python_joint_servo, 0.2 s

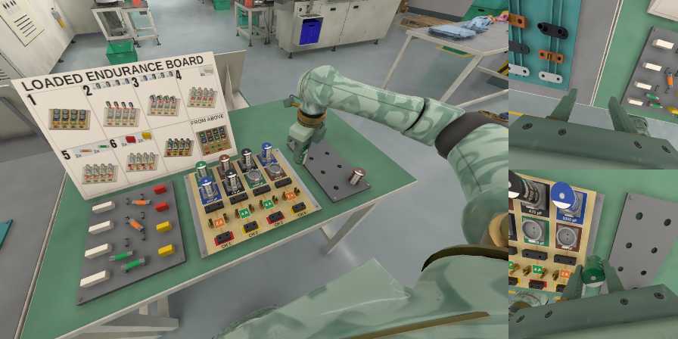R joints 71 59 -64 107 118 -119 60, 463 -319 89, 0 -1 -100, 41 -91 1, 34. L joints 111 80 -99 108 131 -114 66, 415 435 164, 0 0 -100, 1 -100 0, 58. Torso joints 321. Base. Head -23 50. Camera 144 -30 493, 60 -25 -76, -39 -92 0
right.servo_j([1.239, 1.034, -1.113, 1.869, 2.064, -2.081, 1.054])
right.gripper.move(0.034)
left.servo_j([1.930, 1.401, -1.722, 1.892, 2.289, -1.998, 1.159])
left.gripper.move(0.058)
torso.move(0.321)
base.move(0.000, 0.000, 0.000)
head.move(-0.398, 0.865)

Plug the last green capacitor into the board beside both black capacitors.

right.servo_j([1.308, 0.901, -1.192, 1.846, 2.065, -2.098, 1.302])
right.gripper.move(0.000)
left.servo_j([1.930, 1.401, -1.722, 1.891, 2.289, -1.997, 1.157])
head.move(-0.397, 0.865)
